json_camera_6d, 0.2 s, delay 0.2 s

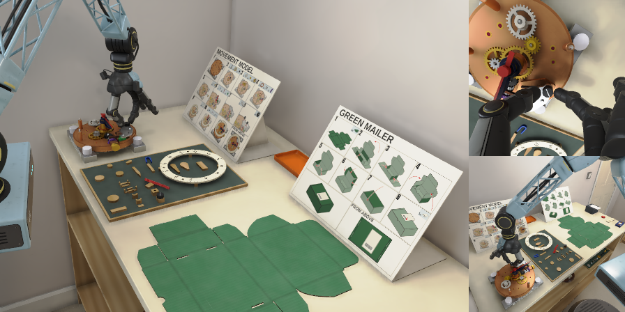R -370 -125 1713, -5 88 47, 58 -36 73, 21, tips 0 -23 175, 30 114 166, 0 22 178, -30 113 167. Base. Camera 804, 5 -88 -47
{"arm": {"position": [-0.370, -0.125, 1.713], "rotation": [-0.813, -0.313, 0.491, 0.579, -0.361, 0.731], "gripper": 0.021, "thumb": [0.000, -0.023, 0.175], "index": [0.030, 0.114, 0.166], "middle": [0.000, 0.022, 0.178], "ring": [-0.030, 0.113, 0.167]}, "base": [0.000, 0.000, 0.000]}

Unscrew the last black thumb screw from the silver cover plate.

{"arm": {"position": [-0.369, -0.126, 1.713], "rotation": [-0.113, -0.480, 0.870, 0.992, -0.010, 0.124], "gripper": 0.023, "thumb": [0.000, -0.024, 0.176], "index": [0.030, 0.124, 0.158], "middle": [0.000, 0.022, 0.178], "ring": [-0.030, 0.124, 0.157]}, "base": [0.000, 0.000, 0.000]}
